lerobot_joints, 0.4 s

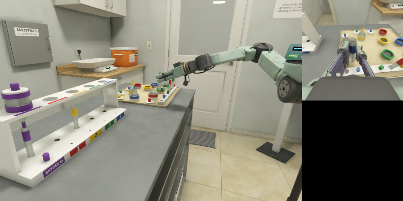R joints 64 109 -88 125 -138 48 -101, 832 51 149, 89 20 -41, 22 -98 0, 16. Torso joints 618. Base. Camera 301 870 343, 56 -77 -32, -81 -59 2
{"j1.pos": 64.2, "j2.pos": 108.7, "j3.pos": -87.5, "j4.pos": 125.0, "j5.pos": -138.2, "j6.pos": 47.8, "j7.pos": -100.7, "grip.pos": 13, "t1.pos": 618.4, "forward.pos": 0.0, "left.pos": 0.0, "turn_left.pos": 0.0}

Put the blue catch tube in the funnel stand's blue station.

{"j1.pos": 49.9, "j2.pos": 109.4, "j3.pos": -88.2, "j4.pos": 122.3, "j5.pos": -138.9, "j6.pos": 54.3, "j7.pos": -96.7, "grip.pos": 7, "t1.pos": 618.3, "forward.pos": 0.1, "left.pos": -0.3, "turn_left.pos": 0.0}
